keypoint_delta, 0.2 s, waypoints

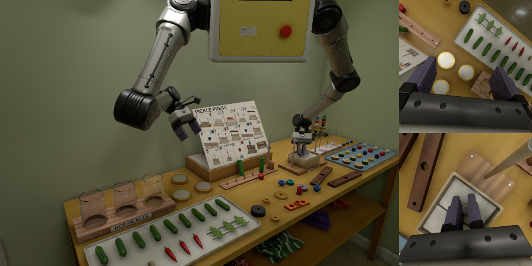R 543 509 1236, -10 87 -49, -98 0 19, 12. L -35 315 966, 52 79 -32, -50 -2 -86, 94. Base. Camera 594, 0 31 95, 100 0 0

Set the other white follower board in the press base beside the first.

R500500499509500498490500502 L500500500 B500500500
